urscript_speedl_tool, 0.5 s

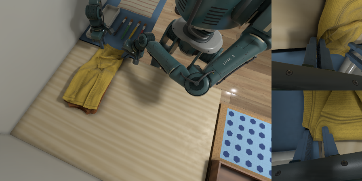R -190 669 570, 2 100 -8, -23 -7 -97, 21. L -58 663 486, -56 82 16, -79 -58 22, 4. Base. Camera 684, 1 93 38, 100 -1 0

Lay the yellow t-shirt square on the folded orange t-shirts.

speedl(in_tool([0.000, 0.000, -0.003, 0.00, 0.01, 0.00]), a=5) # right
rq_move(236) # right
speedl(in_tool([0.000, 0.000, 0.000, 0.00, 0.00, 0.00]), a=5) # left
rq_move(242) # left
set_base([0.000, 0.000, 0.000])
